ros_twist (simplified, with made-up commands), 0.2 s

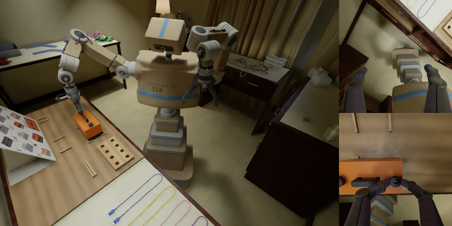R 278 -505 921, 0 0 -100, -69 -72 0, 18, tips 0 -18 145, 0 17 147. L 371 173 1113, 0 0 -100, 0 -100 0, 126, tips 0 75 146, 0 -74 147. Base. Camera 995 81 1556, -77 -6 -64, -9 100 2

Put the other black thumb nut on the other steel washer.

right_twist: {linear: {x: 0.000, y: -0.003, z: 0.001}, angular: {x: 0.00, y: 0.01, z: -2.23}}
right_gripper: {position: 0.004}
right_thumb: {thumb_x: 0.000, thumb_y: 0.000, thumb_z: 0.000}
right_index: {index_x: 0.000, index_y: 0.000, index_z: 0.000}
left_twist: {linear: {x: 0.000, y: 0.000, z: 0.000}, angular: {x: 0.00, y: 0.00, z: 0.00}}
left_gripper: {position: 0.126}
left_thumb: {thumb_x: 0.000, thumb_y: 0.000, thumb_z: 0.000}
left_index: {index_x: 0.000, index_y: 0.000, index_z: 0.000}
cmd_vel: {linear: {x: 0.000, y: 0.000}, angular: {z: 0.00}}
